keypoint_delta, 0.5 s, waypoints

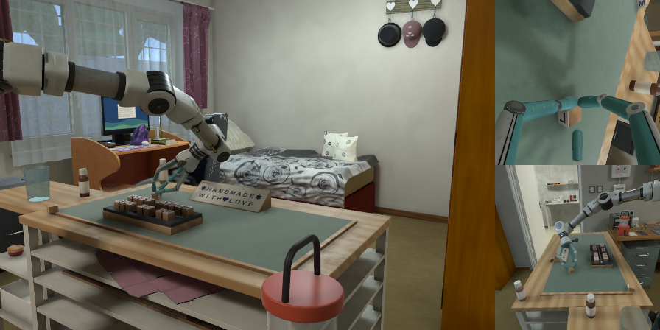R -336 351 1479, -72 68 12, -50 -63 59, 26, tips 0 -6 199, 6 4 199, -39 22 199. Base. Camera 398, 0 17 99, 100 0 0

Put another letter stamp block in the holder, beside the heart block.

R501520505498498500502503494t500500501i500499500m499501501 B500500500
